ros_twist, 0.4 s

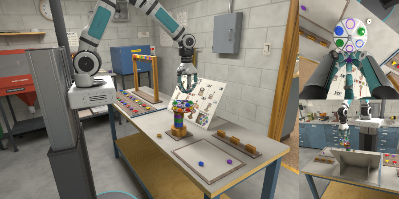R 548 -39 260, 0 0 -100, 19 98 0, 17, tips 0 -16 147, 16 -5 147, 10 13 147, -10 13 147, -16 -5 146. Base. Camera 121 -896 535, 23 92 -32, 96 -26 -6

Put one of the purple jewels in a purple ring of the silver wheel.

twist: {linear: {x: 0.002, y: 0.010, z: 0.000}, angular: {x: 0.00, y: 0.00, z: 0.00}}
gripper: {position: 0.002}
thumb: {thumb_x: 0.000, thumb_y: 0.000, thumb_z: 0.000}
index: {index_x: 0.000, index_y: 0.000, index_z: 0.000}
middle: {middle_x: 0.000, middle_y: 0.000, middle_z: 0.000}
ring: {ring_x: 0.000, ring_y: 0.000, ring_z: 0.000}
little: {little_x: 0.000, little_y: 0.000, little_z: 0.000}
cmd_vel: {linear: {x: 0.000, y: 0.000}, angular: {z: 0.000}}
